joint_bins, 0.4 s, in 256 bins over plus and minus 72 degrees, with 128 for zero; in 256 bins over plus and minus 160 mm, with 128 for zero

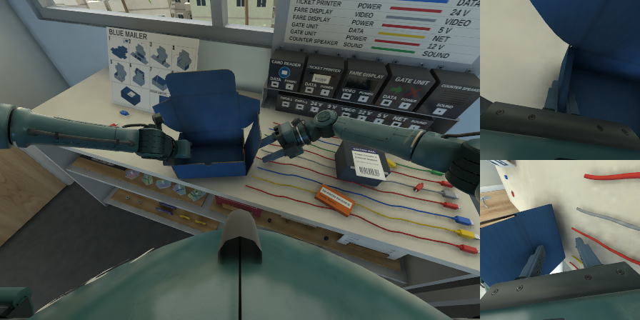R joints 69 37 -92 73 140 -50 4, 519 -68 801, -3 84 -55, 0 -55 -84, 60. L joints 93 42 -125 106 40 -48 94, 534 195 781, 58 -4 -82, 1 -100 6, 9. Torso joints 334. Base. Head 0 50. Camera 107 0 1257, 64 0 -77, 0 -100 0

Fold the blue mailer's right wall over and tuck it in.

141 124 119 136 117 134 150 139 128 125 128 128 129 123 127 0 128 128 128 128 128 128
